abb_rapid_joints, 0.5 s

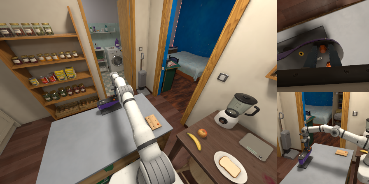R joints 3 68 36 0 76 10, 813 -39 153, 0 -1 -100, -23 -97 1, 25. Torso joints 606. Base. Camera 1 111 791, 71 -36 -61, -45 -89 0
MoveAbsJ [2.9,68.2,35.8,-0.3,76.0,10.4], vmax, fine, tool0;
g_MoveTo 24.8;
Set_torso [606.4];
Set_base [0.0,0.0,0.0];

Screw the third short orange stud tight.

MoveAbsJ [3.0,68.5,35.5,0.0,76.2,-56.8], vmax, fine, tool0;
Set_base [0.1,0.0,0.0];
